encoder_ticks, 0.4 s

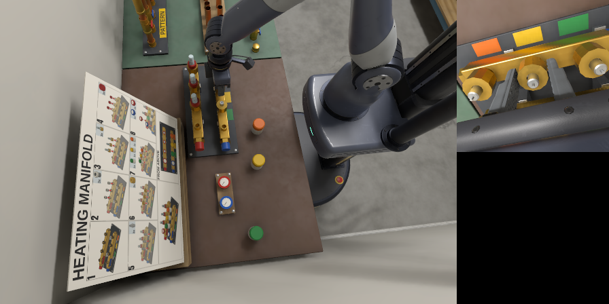R joints 14 39 99 0 42 164, 459 -96 83, 0 0 -100, -4 100 0, 38. Torso joints 519. Base. Camera 507 369 801, -6 -31 -95, -99 12 3
2203,2493,3171,2050,2530,3914,38,519,0,0,2048

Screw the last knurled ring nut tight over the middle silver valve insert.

2201,2494,3168,2049,2532,3894,49,519,0,0,2048
